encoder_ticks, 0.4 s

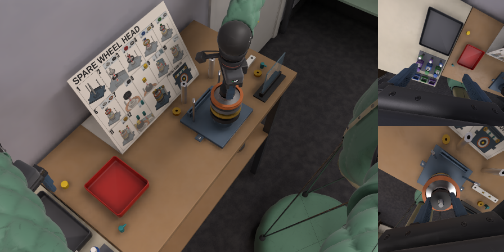R joints 90 31 -100 129 -97 83 62, 525 7 1036, 0 -1 -100, 60 -80 1, 43. L joints -30 117 20 101 111 -73 19, 708 594 1186, 0 0 -100, 0 -100 0, 110. Torso joints 775. Camera 298 659 1903, 26 -47 -84, -88 -47 -1
3074,2400,911,3520,946,2987,2755,43,1705,3380,2273,3195,3311,1215,2269,110,775

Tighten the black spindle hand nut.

3052,2402,932,3518,942,3007,3326,34,1703,3380,2273,3195,3311,1217,2269,110,777
